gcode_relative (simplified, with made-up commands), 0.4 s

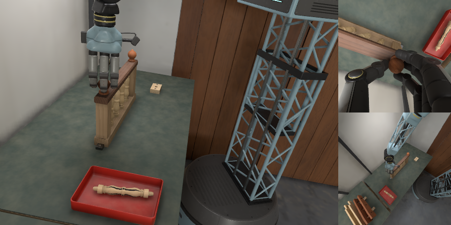R 737 183 234, 0 1 -100, 6 100 1, 31, tips 0 -24 175, 30 10 173, 0 30 178, -30 8 174. Camera 772 955 571, -28 -83 -49, -96 25 13

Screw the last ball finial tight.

G91 G1 X-0.5 Y1.0 Z0.1 A0.1 B0.0 C-46.5 S15.7
M100 (thumb) 0.0 -9.1 4.5
M100 (index) 0.0 4.6 2.1
M100 (middle) 0.0 6.0 2.4
M100 (ring) 0.0 3.9 1.9
